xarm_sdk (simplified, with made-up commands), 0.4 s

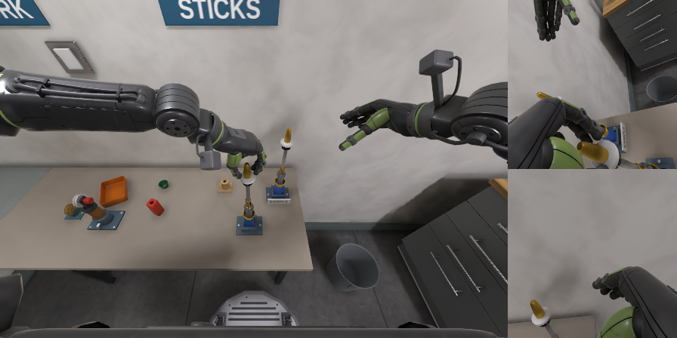R 461 -222 404, 23 63 -74, 94 -34 0, 96, tips 15 -12 123, 21 106 124, 4 106 125, -13 107 122, -28 104 102. L 399 16 323, 4 -1 -100, -42 91 -3, 28, tips 15 -25 125, 24 -68 125, 6 -68 126, -10 -41 65, -22 -39 60. Base. Head 0 49. Camera 101 -1 674, 66 0 -75, 0 -100 0
right.set_servo_cartesian([461.0, -222.3, 403.7, 180.0, -42.2, 70.0])
right.set_gripper_position(850)
right.move_thumb(15.0, -12.0, 123.1)
right.move_index(21.1, 105.7, 124.2)
right.move_middle(4.0, 106.3, 125.3)
right.move_ring(-12.5, 106.7, 121.6)
right.move_little(-28.1, 104.4, 102.2)
left.set_servo_cartesian([399.2, 16.3, 323.2, -178.4, 1.5, -155.0])
left.set_gripper_position(251)
left.move_thumb(14.8, -24.9, 124.7)
left.move_index(23.7, -68.3, 125.4)
left.move_middle(6.3, -68.1, 125.6)
left.move_ring(-10.3, -41.3, 65.3)
left.move_little(-21.7, -39.0, 59.6)
base.move(0.0, 0.0, 0.0)
head.move(0.0, 48.8)

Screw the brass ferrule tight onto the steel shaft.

right.set_servo_cartesian([460.8, -222.1, 403.8, 180.0, -42.2, 70.0])
left.set_servo_cartesian([397.7, 14.6, 322.2, -178.2, -0.1, -118.5])
left.set_gripper_position(255)
left.move_thumb(15.0, -24.1, 124.8)
left.move_index(23.7, -68.7, 125.4)
left.move_middle(6.3, -68.0, 125.6)
left.move_ring(-10.3, -40.4, 66.3)
left.move_little(-21.4, -38.5, 59.7)
head.move(0.1, 48.7)
